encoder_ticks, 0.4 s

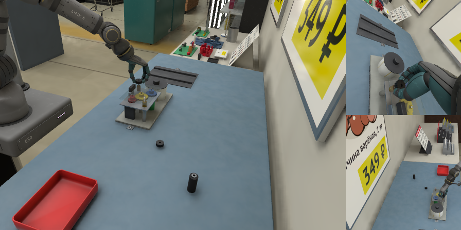R joints -15 11 25 113 -7 20 2, 409 305 124, 0 0 -100, 74 67 0, 21, tips 13 22 104, 18 55 105, 3 56 106. Torso joints 532. Base. Camera 759 -486 528, -20 81 -55, 95 29 9
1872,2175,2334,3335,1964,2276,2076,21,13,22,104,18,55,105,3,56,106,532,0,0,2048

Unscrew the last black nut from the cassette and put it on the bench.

1788,2180,2237,3254,1795,2368,2366,6,13,31,102,18,49,104,4,52,104,532,0,0,2048
